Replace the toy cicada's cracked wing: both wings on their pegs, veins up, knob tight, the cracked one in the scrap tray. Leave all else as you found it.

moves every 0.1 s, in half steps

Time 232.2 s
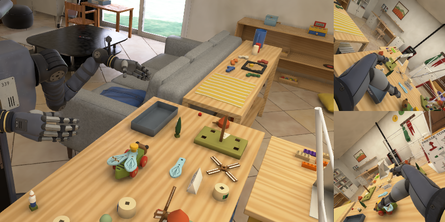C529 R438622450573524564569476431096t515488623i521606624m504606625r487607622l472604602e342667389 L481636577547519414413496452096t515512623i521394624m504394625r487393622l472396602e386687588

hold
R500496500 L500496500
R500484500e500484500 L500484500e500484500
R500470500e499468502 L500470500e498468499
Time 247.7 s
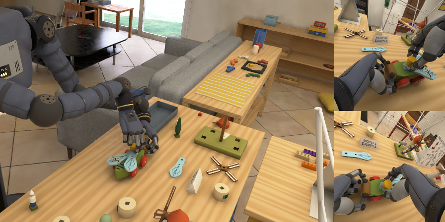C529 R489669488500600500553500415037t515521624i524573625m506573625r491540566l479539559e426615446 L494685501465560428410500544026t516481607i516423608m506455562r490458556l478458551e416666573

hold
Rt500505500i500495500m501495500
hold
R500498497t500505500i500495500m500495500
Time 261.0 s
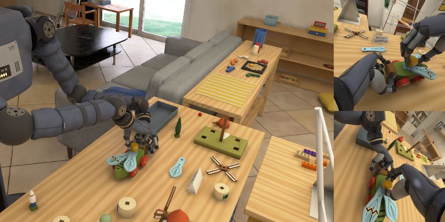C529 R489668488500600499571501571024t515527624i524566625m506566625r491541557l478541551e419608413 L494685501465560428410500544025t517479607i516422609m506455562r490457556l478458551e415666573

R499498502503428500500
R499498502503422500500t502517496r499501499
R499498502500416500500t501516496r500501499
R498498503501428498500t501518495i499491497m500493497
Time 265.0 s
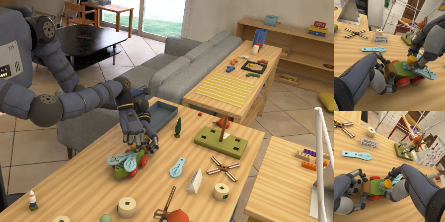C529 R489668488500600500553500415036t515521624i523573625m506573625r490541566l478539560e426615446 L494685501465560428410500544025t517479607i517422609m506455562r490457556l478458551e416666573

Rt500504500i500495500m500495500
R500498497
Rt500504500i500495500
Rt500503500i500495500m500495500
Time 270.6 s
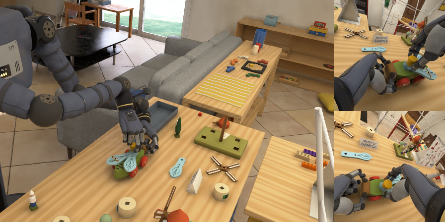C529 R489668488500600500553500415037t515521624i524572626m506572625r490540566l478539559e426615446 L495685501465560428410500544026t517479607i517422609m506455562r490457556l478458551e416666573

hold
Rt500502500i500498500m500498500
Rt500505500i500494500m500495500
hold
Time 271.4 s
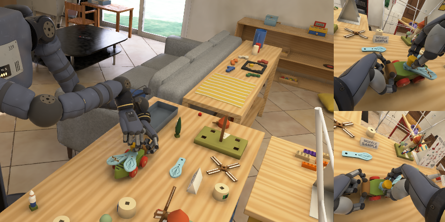C529 R489668488500600500554500416027t515525625i524568626m506566626r490540566l478539559e426615445 L495685501465560428410500544026t517479607i517422609m506455562r490457556l478458551e416666573

R500500500500482500500t501512497i499491498m500496498r500500497l501500498
R500500500500446500500t501515496m500495497
R500498500501410498500r500500497l501501497e489486409
R500498497501394498500t501514497i498491498m500494498r500500497
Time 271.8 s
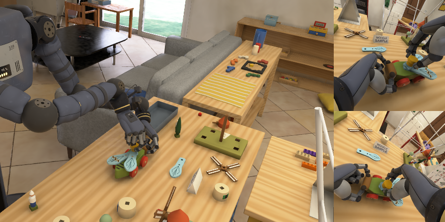C529 R489668488500600500582500443024t515527624i524567626m506566625r490540563l479539557e425613434 L495685501465560428410500544026t517479607i517422609m506455562r490457556l478458551e416666573

R498498499503390500500t501516496i498489497m500493498r500500497l501500498e477482405
R499498502502390501500t501517495m500492497r500500497l500500498
R499500502501392498500t502519495i498488497m500491497r500500497l500500498
R499500502503404500500t502519494l500500498e485474453
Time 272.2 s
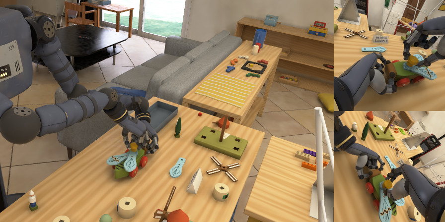C529 R489668488500600499598500521024t515527624i524566626m506566625r490540560l479540554e420610416 L494685501465560428410500544026t517479607i517422609m506455562r490457556l478458551e415666573

R499500502502418501500r500501497l500501498
R499500502502426501500l500501498
R499498502503430500500
R500498500501430498500r499501499l500501499
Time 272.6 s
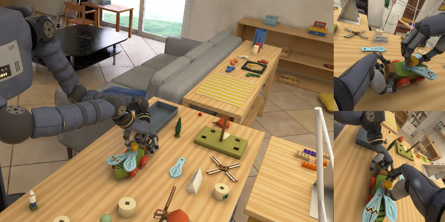C529 R489668488500600500571501571024t515527624i524566626m506565625r490541557l479541552e419607413 L494685501465560428410500544026t517479607i517422609m506455562r490457556l478458551e415666573

R499500502500430500500
R499498502500424500500
R499498502501418498500r500501499l500500499
R499498502503424500500 Lt503484493i501519493
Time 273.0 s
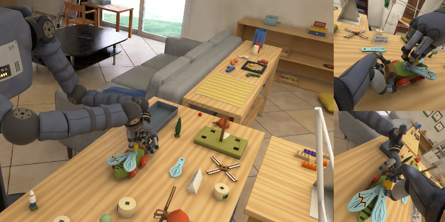C529 R489668488500600499530501595024t515527624i524566626m506565625r490542557l478542551e421613421 L494685501465560428410500544026t517479607i517422609m506455562r490457556l478458551e416666573

R498498503502456501500e514498544
R498498503500486500500
R497498500
hold
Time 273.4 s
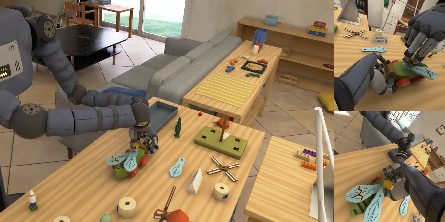C529 R489668488499600500503500600024t515526624i523566626m506565625r490542556l478542551e423613427 L494685501465560428410501545026t517479607i516422609m506455562r490457556l478458551e416666573

hold
hold
Rt501513497i499493498m500495498
R497498500498504499500t500503500i500498500m500499500
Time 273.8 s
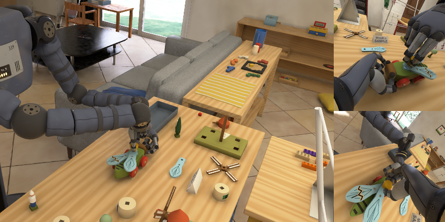C529 R489668488499600500503500600024t515526624i523566626m506565625r490542556l478542551e423613427 L494685501465560428410501545026t517479607i516422609m506455562r490457556l478458551e416666573

R497498500498510499500t500499500i500501500m500501500
R498498499500520500500t500498500i500503500m500503500
R500500497500546500500t501497500i500504500m500504500e485492453
R500502497498568499500t501496500i500507500m500506500r500500501l500500501
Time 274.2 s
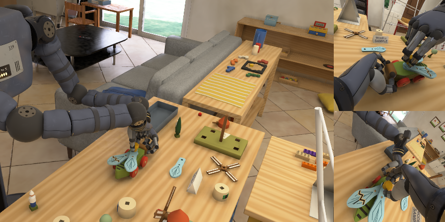C529 R489668488499600500515500599029t514523625i524567626m506567625r490542556l478542551e421612421 L494685501465560428410501544026t518479607i516422609m506455562r490457556l478458551e416666573

R500500497498576499500r500500503l500499504
R500500500500574500500t501499500r500499504l501497504
R499500502500572500500i500500499r500498507l501499504e491492478
R498500503499572502500r500500504e489526491
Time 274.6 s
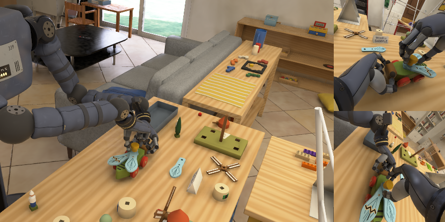C529 R489668488500600499569500572037t515521625i524573626m506573625r490541560l478539555e419608413 L494685501465560428410500544026t518480607i516422609m506455562r490457556l478458551e416666573

R500500500500580500500r500500504l500500502e488558509
R502500497500590500500r500500502l500500502
R501500498500598500500r500500502
R502500501497606500500r500500502l500500502 Lt500484493
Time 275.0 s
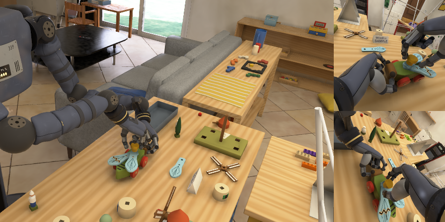C529 R489668488499600500597500525037t515521625i524572625m506573625r490541564l478540557e418617417 L494685501465560428410500544026t518480607i516422609m506455562r490457556l478458551e416666573

R502500501497610500500r500499501
R500500500497610500500r500499501e528504592
R497502500499610502500l501500501e532484600
R499500502497610500500e530468606
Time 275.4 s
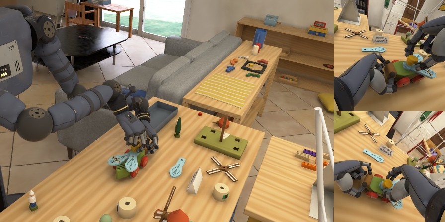C529 R489668488500600501585501447037t515521625i524572625m506573625r490540566l478539559e424618436 L495685501465560428410500544026t518479607i516422609m506455562r490457556l478458551e416666573

R497500500496578502500e519472580
R498498499498534503500
R500498497499508502500
hold
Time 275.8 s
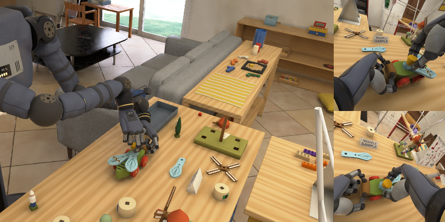C529 R489668488500600500552500415037t515521625i524572625m506573625r490540566l479539559e426615446 L495685501465560428410500544026t517479607i516422609m506455562r490457556l478458551e415666573

hold
hold
hold
hold
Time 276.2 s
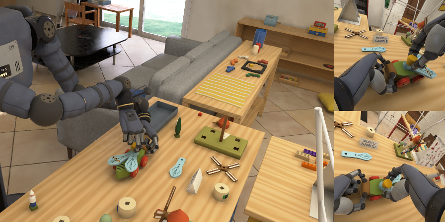C529 R489668488500600500553500415037t515521625i524572625m506573625r490540566l479539559e426614446 L495685501465560428410500544026t517479607i516422609m506455562r490457556l478458551e415666573

R498500499
R500500500t500506500i500496500m500495500
R503500500
R503498500i500496500m500495500
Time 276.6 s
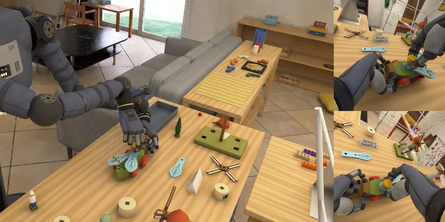C529 R489668488500600500553500415030t515525625i524570625m506569625r490540566l479539559e426614446 L495685501465560428410500544026t517479607i516422609m506455562r490457556l478458551e415666573

Rt500505500i500501500m500495500
R500500500500498500500t500500499m500495500
R500500500t500503499i500499500m500498499
R500500500500496500500t501511497i500494499m500496497r500500498l500500498
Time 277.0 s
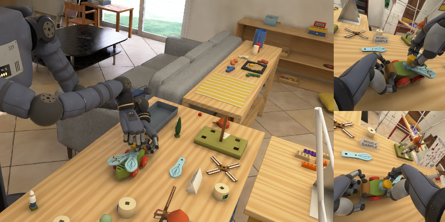C529 R489668488500600500553500415028t515525624i524570625m506567626r490540566l479539559e426614446 L495685501465560428410500544026t517479607i516422609m506455562r490457556l478458551e415666573

R500500500501490498500t501513497m500496498r500500497
R501498498501468498500t501510498l501500497
R501498498500430500500t501511497i499495499m500494498r500500497e493488427
R501500498500402500500t501513497i499494499m500493498r500500497l501501498
